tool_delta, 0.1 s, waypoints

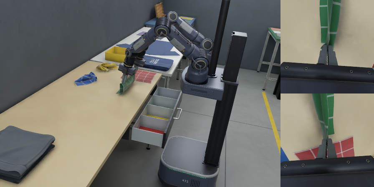R 15 735 1980, -20 98 8, -91 -22 34, 2. L -59 735 1776, -19 98 7, 92 21 -34, 2. Base. Camera 1633, 3 42 91, 100 -8 0

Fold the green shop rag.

R500485506491501500498 L499514504510500500498 B499500500
